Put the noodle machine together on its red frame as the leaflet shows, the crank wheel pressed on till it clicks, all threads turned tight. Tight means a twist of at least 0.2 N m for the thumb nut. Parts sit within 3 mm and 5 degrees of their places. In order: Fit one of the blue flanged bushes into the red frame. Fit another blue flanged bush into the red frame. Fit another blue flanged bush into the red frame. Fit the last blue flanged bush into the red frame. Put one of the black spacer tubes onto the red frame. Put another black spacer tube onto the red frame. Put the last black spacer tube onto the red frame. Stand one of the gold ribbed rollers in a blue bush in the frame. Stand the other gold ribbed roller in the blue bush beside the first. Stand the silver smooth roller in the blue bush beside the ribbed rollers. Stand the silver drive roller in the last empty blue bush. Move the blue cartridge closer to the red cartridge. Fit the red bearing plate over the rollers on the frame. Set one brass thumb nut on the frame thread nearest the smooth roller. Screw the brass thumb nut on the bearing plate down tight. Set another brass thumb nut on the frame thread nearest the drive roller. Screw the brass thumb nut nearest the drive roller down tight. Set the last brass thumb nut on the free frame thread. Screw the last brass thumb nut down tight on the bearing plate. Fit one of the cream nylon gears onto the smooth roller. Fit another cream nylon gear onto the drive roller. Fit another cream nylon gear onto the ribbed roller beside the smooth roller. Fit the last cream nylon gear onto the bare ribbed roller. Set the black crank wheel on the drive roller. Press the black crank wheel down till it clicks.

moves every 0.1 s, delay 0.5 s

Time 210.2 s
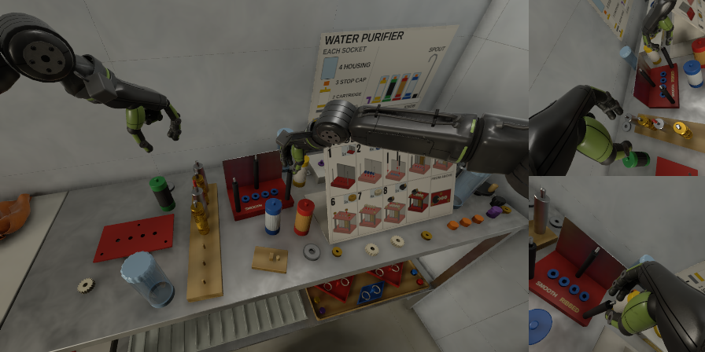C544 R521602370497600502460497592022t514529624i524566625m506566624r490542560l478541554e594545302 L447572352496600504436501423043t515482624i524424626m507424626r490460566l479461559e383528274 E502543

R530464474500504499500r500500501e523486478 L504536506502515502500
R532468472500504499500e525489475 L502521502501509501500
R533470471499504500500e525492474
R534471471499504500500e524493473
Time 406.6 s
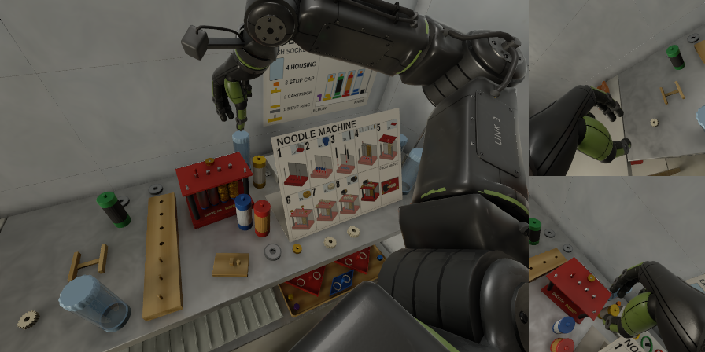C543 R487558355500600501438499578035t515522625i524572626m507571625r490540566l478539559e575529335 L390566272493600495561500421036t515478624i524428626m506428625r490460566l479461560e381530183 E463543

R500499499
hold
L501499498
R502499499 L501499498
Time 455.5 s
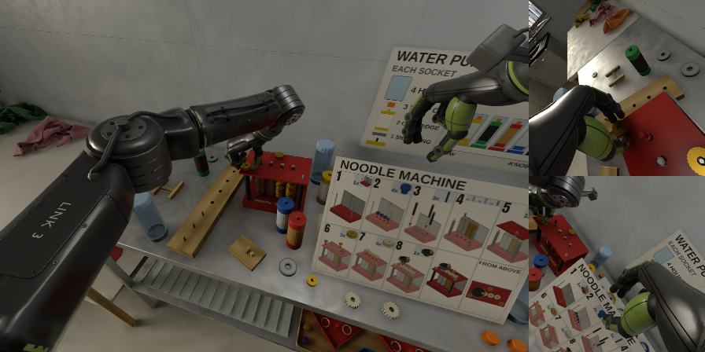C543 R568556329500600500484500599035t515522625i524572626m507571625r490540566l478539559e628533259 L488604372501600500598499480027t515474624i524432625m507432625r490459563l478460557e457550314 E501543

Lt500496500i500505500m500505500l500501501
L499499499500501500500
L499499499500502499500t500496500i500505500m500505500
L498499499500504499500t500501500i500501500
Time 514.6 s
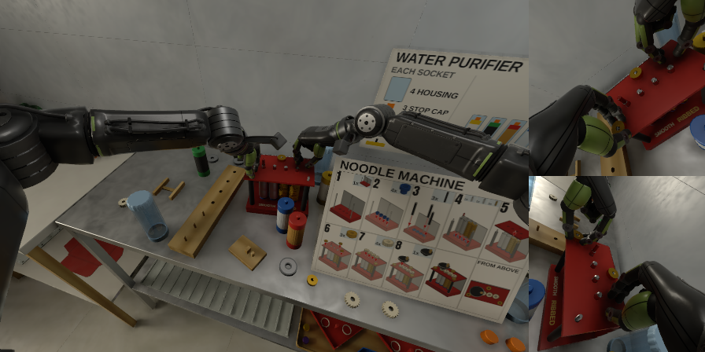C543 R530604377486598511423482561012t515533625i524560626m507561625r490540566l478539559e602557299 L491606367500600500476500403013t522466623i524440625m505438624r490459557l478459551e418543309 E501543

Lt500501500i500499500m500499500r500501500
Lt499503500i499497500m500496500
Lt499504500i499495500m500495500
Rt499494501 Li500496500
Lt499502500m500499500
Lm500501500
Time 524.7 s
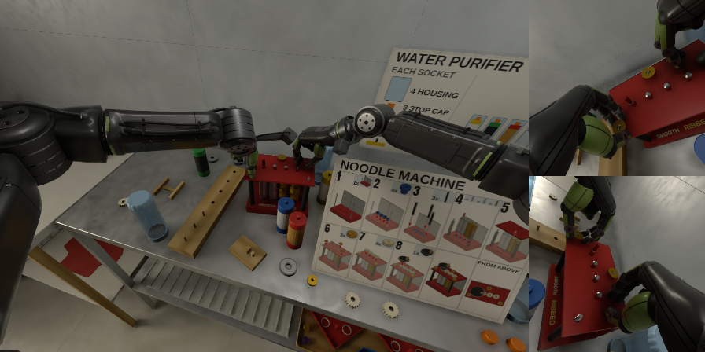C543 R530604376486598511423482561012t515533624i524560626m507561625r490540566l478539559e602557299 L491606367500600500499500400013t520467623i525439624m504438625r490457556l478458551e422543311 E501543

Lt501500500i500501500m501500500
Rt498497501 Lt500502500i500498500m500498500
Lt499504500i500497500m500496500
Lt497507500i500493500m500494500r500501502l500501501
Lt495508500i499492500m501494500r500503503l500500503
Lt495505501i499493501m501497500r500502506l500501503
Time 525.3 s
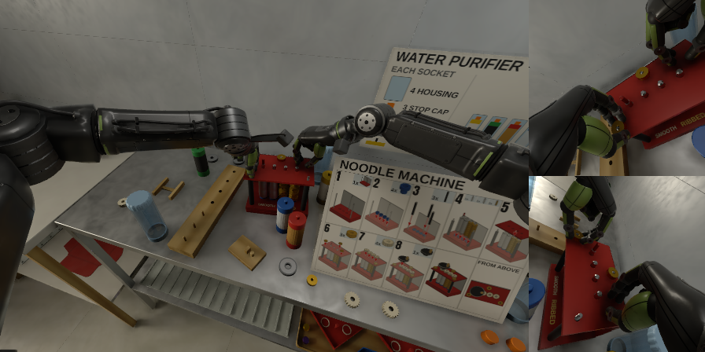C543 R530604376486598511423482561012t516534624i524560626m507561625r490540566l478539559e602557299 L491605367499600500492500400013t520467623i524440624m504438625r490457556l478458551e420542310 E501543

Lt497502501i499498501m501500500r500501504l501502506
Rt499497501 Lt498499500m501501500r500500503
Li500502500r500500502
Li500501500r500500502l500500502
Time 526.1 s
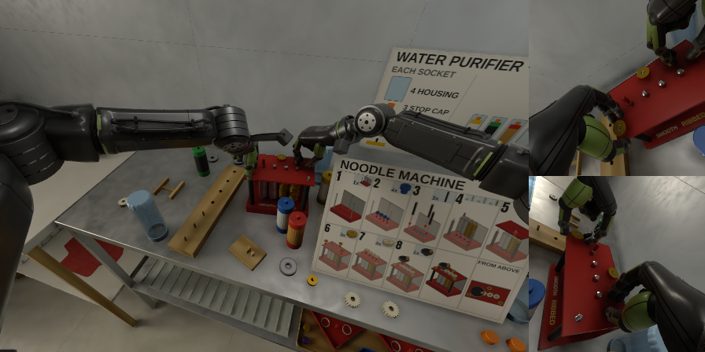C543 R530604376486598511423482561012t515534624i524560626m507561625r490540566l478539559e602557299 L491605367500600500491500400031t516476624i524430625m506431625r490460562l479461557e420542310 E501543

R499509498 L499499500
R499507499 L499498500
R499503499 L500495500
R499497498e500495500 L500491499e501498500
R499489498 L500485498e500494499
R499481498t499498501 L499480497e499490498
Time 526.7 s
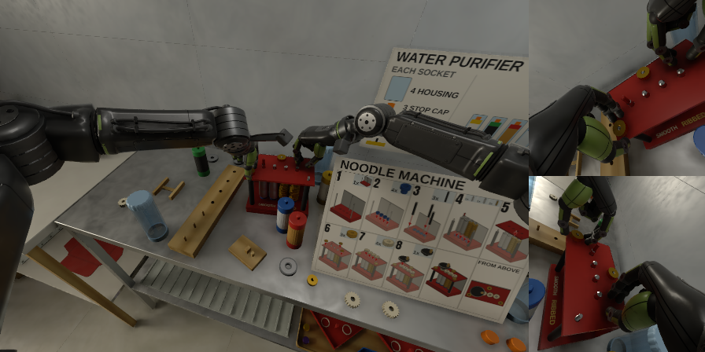C543 R530604376486598511423482561012t515534624i524560626m507561625r490540566l478539559e602557299 L491605367500600500491500400034t515478624i524429625m506429625r491460566l479461559e420542310 E501543

R499481498t500501500 L499481497e499491498
R500490498t501502499 L499489498e500496499
hold
Rt500501499
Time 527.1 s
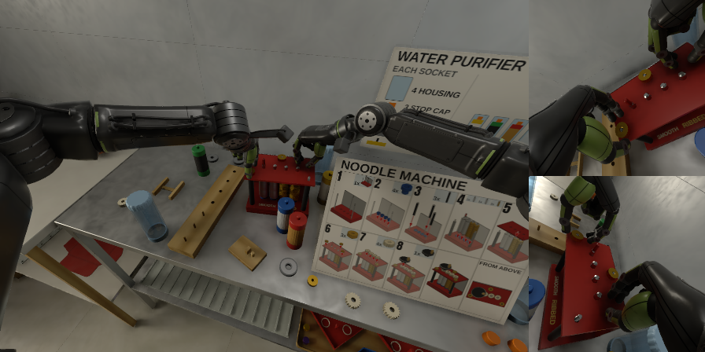C543 R530603375487599510423483561014t515532625i524560626m507561625r490540566l478539559e602555298 L491603366500600500491500400034t515478624i524429625m506429625r491460566l479461559e420541309 E501543

R499499499
hold
hold
L500499497
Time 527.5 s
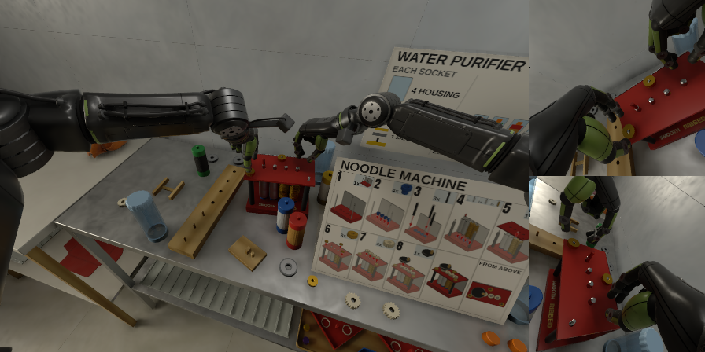C543 R530598375486598511423483561013t515532625i524560626m507561625r490540566l478539559e603552298 L491597366500600500491500400034t515478624i524429625m506429625r491460566l479461559e420538308 E501543

L500498497
hold
hold
hold
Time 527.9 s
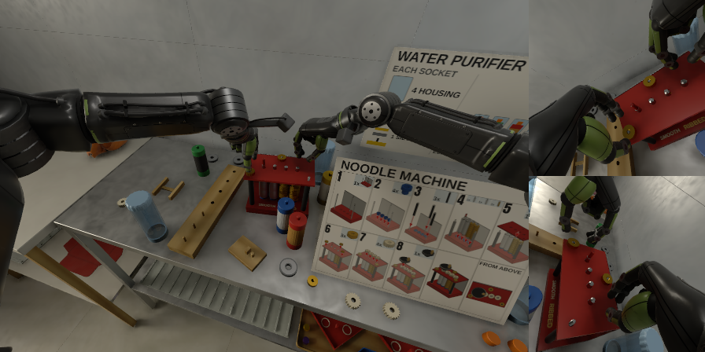C543 R530598375486598511423483561013t515533624i524560626m507561625r490540566l478539559e603552297 L491597366500600500491500400034t515478624i524429625m506429625r491460566l479461559e420538308 E501543

R499483499500502500500 L500488498500508500500t500502500i500498500m500498500
R500466498499504499500 L501476496500516500500
R504454493498508499500 L503471492500519499500
R508451486497512498500 L506474487500519499500
R515455478497514498500e513470484 L509480483500519500500
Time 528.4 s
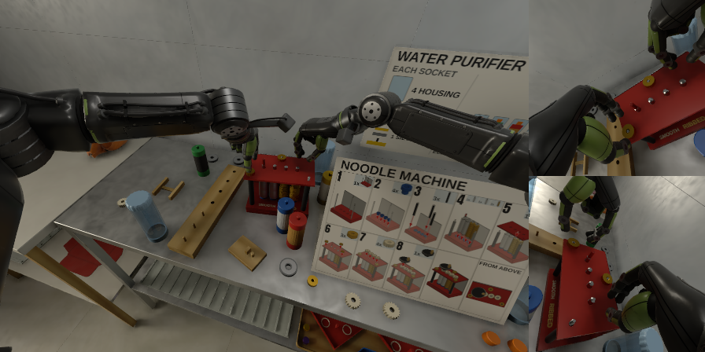C543 R530598375486598511423483561013t515533624i524560626m507561625r490540566l478539559e603552297 L491597366500600500491500400034t515478624i524429625m506429625r491460566l479461559e420538308 E501543

R522461471497514498500e518473478 L513486479501520500500
R527470466497514498500e522479473 L515493477500519500500
R529475463497514498500 L515499476500519500500
R530477461497514498500 L515503476500519500500e500504501
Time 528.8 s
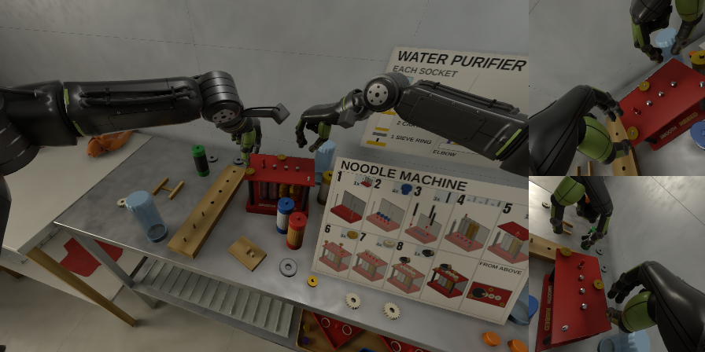C543 R531586374488599510427484566013t515533624i524560626m507561625r490540566l478539559e604546296 L492589364500600500473500404038t515480624i524427625m506427625r491460566l479461559e416536306 E501543

R530479461497514498500 L515506476500519500500e500505501
R530479461496514498500 L515507476500519500500e501507502
R530478461496514498500 L514507476500519499500e502509503
R530478461496514498500 L514507476500519499500
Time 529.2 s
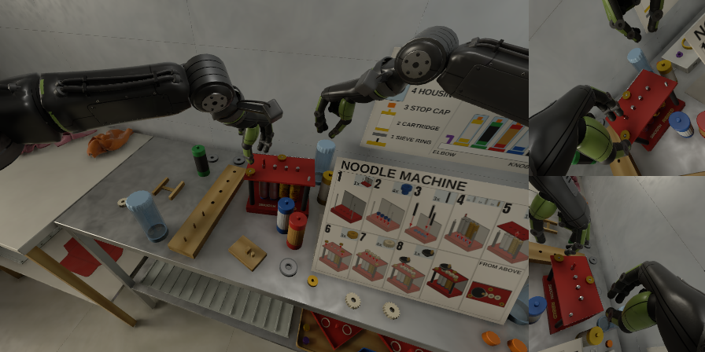C543 R540570363492599508442489581013t515533624i524560626m507561625r490540566l478539559e612535287 L497583357500600500447500415038t515480624i524427625m506427625r491460566l479461559e414535305 E501543

R529481463497514498500 L514506477500519500500
R523494470497512498500 L515507476500519500500
R515507478497510498500 L515507476500519500500
R507508489 L514507477500519500500
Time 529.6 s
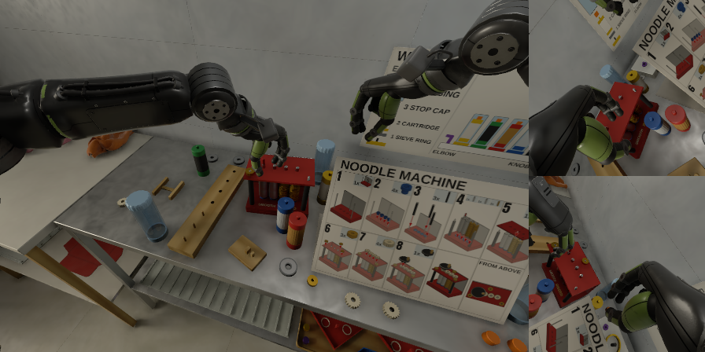C543 R554560347496600505460493592013t515533624i524560626m507561625r490540566l478539559e621531273 L504586347500600501425500434038t515480624i524427625m506427625r491460566l479461559e413536305 E501543

R501503497499502499500 L513507478499519500500
L513508477499518500500
R498499499 L513509477500518500500e513510506
L513511477500519499500e512510505
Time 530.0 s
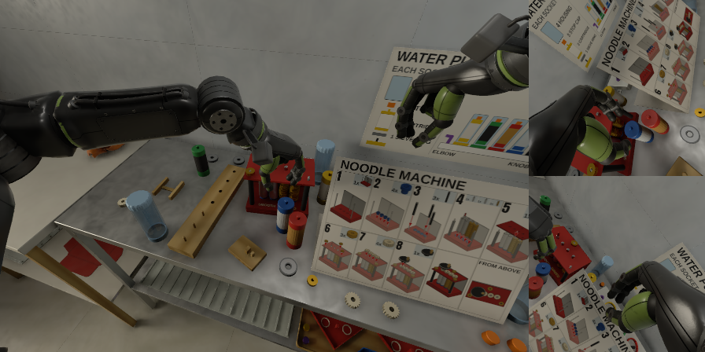C543 R566554332499600502480498598013t515533624i524560626m507561625r490540566l478539559e627532262 L511589337500600501409500458038t515480624i524427625m506427625r491460566l479461559e415540307 E501543

L513513479500519499500
L511518482500519500500
L509520484500519500500
L506523488500519500500
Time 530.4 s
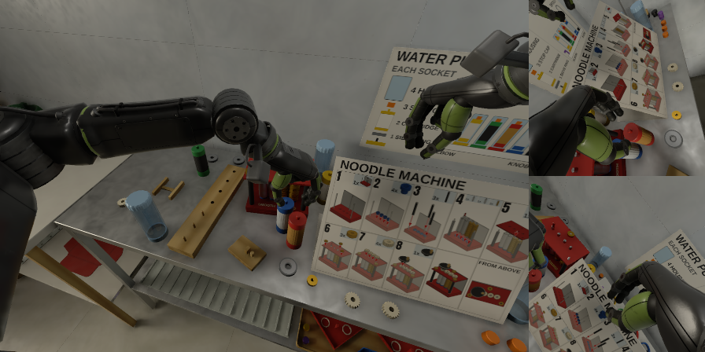C543 R568557329500600500485500599013t515533624i524560626m507561625r490540566l478539559e628533260 L517592327500600500401500485038t515480624i524427625m506427625r491460566l479461559e419545309 E501543

L505525490500519500500
L503526493500519500500
L501525496500517499500
L500515498501511499500
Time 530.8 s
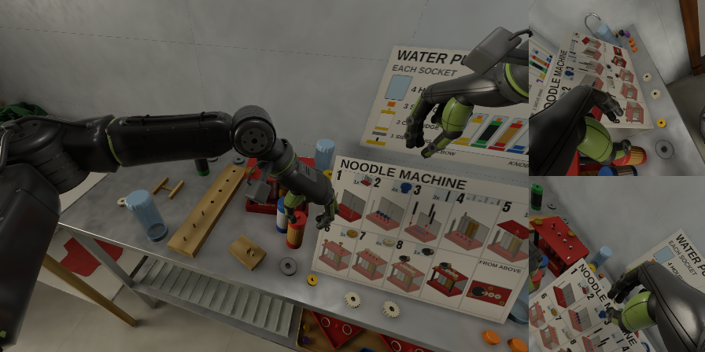C543 R568556329500600500485500599013t515533624i524560626m507561625r490540566l478539559e628533260 L523598319500600500401500513038t515480624i524427625m506427625r491460566l479461559e425550312 E501543

hold
hold
hold
hold
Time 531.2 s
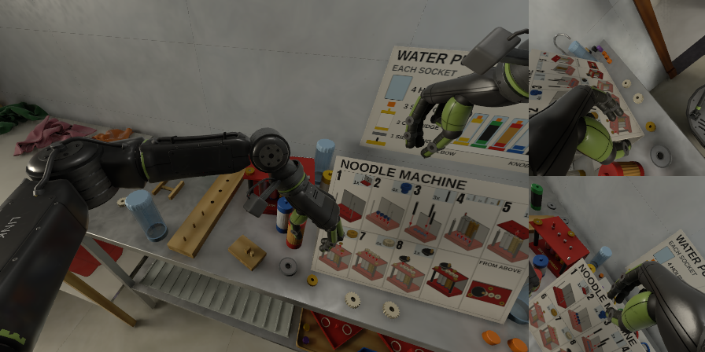C543 R568556329500600500485500599013t515533624i524560626m507561625r490540566l478539559e628533260 L526609315500600499409500541038t515480624i524427625m506427625r491460566l479461559e431560313 E501543

hold
L498499500
hold
R498499499
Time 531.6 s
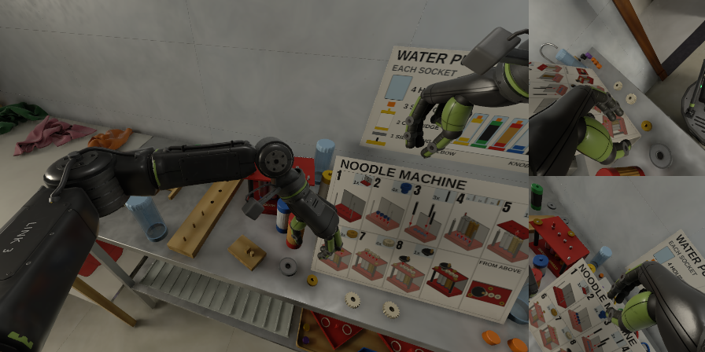C543 R568556329500600500485500599013t515533624i524560626m507561625r490540566l478539559e628533260 L526613314501600500413501550038t515480624i524427625m506427625r491460566l479461559e433563313 E501543

L499499499
hold
B500500499
B500504490
B502511473
L498499499500500500500 B503519455
B504525443
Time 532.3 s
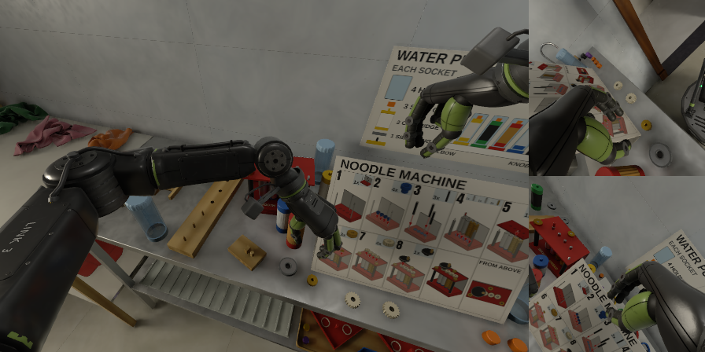C543 R568556329500600500485500599013t515533624i524560626m507561625r490540566l478539559e628533260 L526613315501600500413501549038t515480624i524427625m506427625r491460566l479461559e433563313 E501543

B504527439
B504526440
B504521449
B503515462
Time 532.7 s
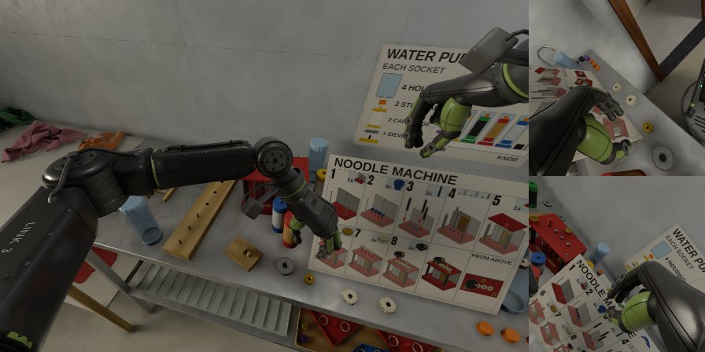C543 R567557329500600500485500599013t515533624i524560626m507561625r490540566l478539559e627533262 L525613315500600500413500549038t515480624i524427625m506427625r491460566l479461559e431563312 E501543

B501508481
hold
hold
hold
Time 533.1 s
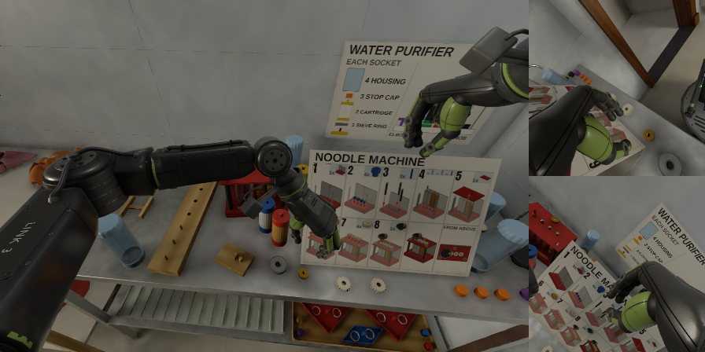C543 R568556329501600500485500599013t515533624i524560626m507561625r490540566l478539559e629533263 L526613315501600500413501549038t515480624i524427625m506427625r491460566l479461559e433564312 E501543

hold
hold
hold
hold
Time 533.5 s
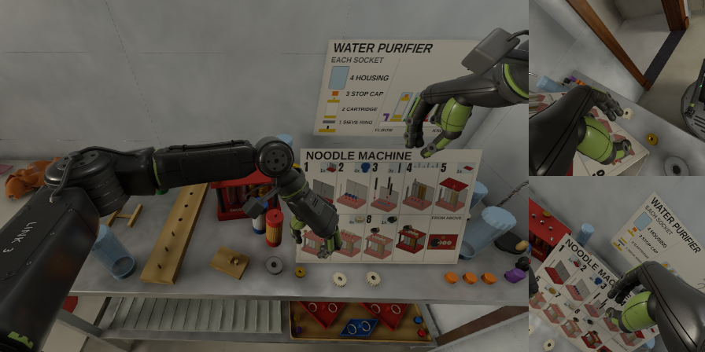C543 R568556329500600500485500599013t515533624i524560626m507561625r490540566l478539559e628533260 L526613315501600500413500549038t515480624i524427625m506427625r491460566l479461559e433563313 E501543

hold
L499516499
L499534499
L499540498
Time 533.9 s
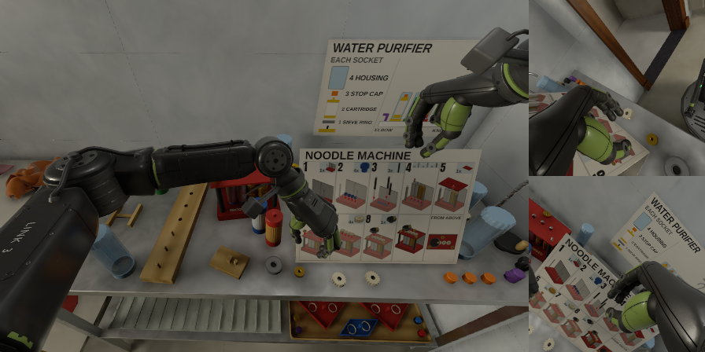C543 R568556329500600500485500599013t515533624i524560626m507561625r490540566l478539559e628533260 L525613315501600500413500549038t515480624i524427625m506427625r491460566l479461559e433563313 E501543

L499534498
L499521499
L499507499e501500500
Le501497501
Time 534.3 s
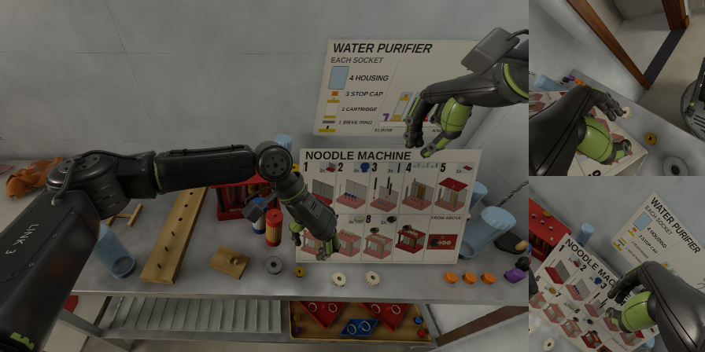C543 R568556329500600500485500599013t515533624i524560626m507561625r490540566l478539559e628533260 L525618315500600500413500549038t515480624i524427625m506427625r491460566l479461559e433565313 E501543

hold
L498500499500500501500
L494508499
L491518498
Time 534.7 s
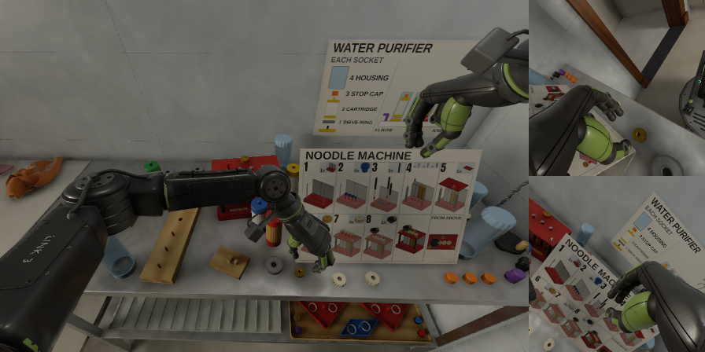C543 R568556329500600500485500599013t515533624i524560626m507561625r490540566l478539559e628533260 L526630314501600500413501549038t515480624i524427625m506427625r491460566l479461559e434573311 E501543

L492523498
L495521498
L497519498
L499517499
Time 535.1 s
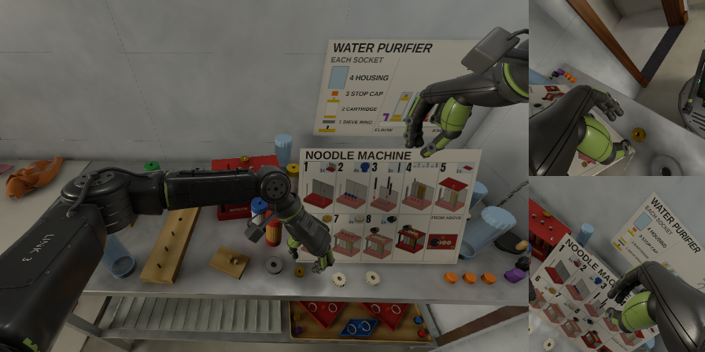C543 R568556329500600500485500599013t515533624i524560626m507561625r490540566l478539559e628533260 L525631314500600500413500549038t515480624i524427625m506427625r491460566l479461559e434573312 E501543

L500510499
L499504500
Lt500498500
Li500499500
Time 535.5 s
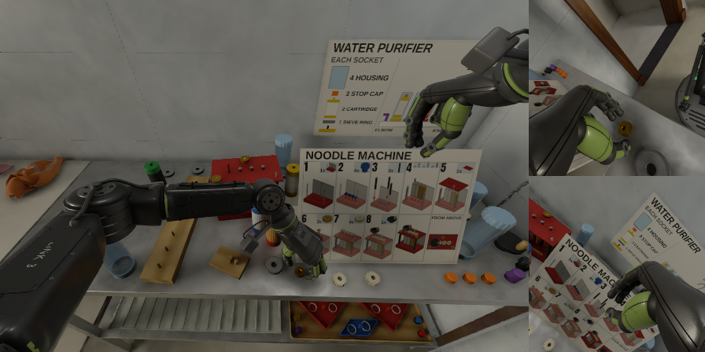C543 R568556329500600500485500599013t515533624i524560626m507561625r490540566l478539559e628533260 L523640314500600500413500550038t515480624i524427625m506427625r491460566l479461559e432578310 E501543

L498504499t500494500i500505500m500505500
L497501499t500488500i500511500m500512500
L496499498
L497498498t500490500i500505500m500505500
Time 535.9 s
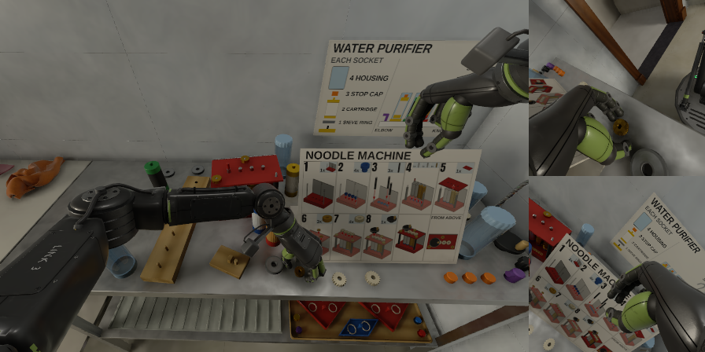C543 R568556329500600500485500599013t515533624i524560626m507561625r490540566l478539559e628533261 L523643314500600500413500550039t515481624i524427625m506427625r491460566l479461559e433580310 E501543

Lt500501500
Lt501494498i499504499m500504498r500500499
Lt502486496i498508498m500508497r500500497l500500497
Lt502480494i498510497m499510496l501500497
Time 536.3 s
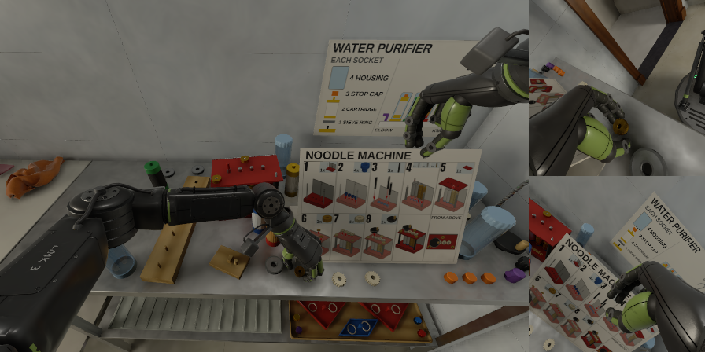C543 R568556330500600500485500599013t515533624i524560626m507561625r490540566l478539559e628533260 L522643314499600500413500549025t515475624i524434625m506435625r491460566l479461559e433580309 E501543

Lt502481494r500500497
Lt502480493i499512496m499510496r500500497l501499498
Ll500500498
L499499499t501481494r499500497l500500498
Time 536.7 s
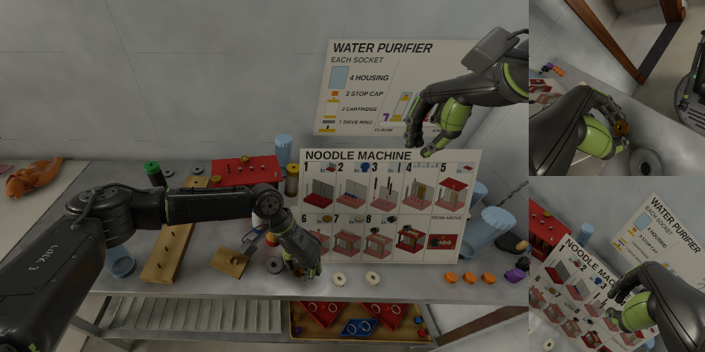C543 R568556329500600500485500599013t515533624i524560626m507561625r490540566l478539559e628533260 L522643314499600500413500549019t515472624i524437625m506438625r491460565l479461559e432580309 E501543

Lr499500497l500500498
L499496499e499495501
L499483499500499499500r500499498l500499498e497489503
L499468499500497500500e494482504
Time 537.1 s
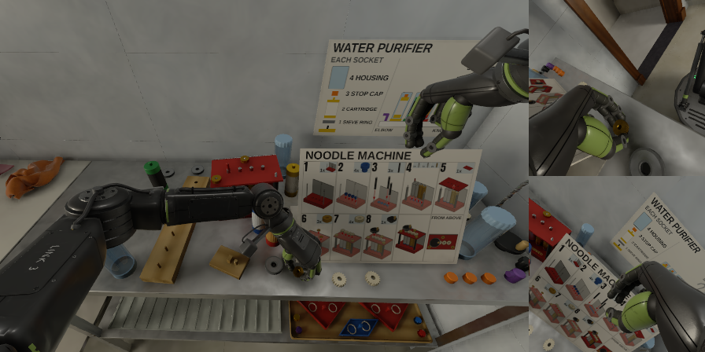C543 R568556329500600500485500599013t515533624i524560626m507561625r490540566l478539559e628533260 L522643314500600500413500549016t516470624i524437625m505439625r491460561l479460555e432580309 E501543

L499457499500490500500e490474505
L499451499500484500500r500499499l500499499
L499449498500481500500
L499447498500481500500
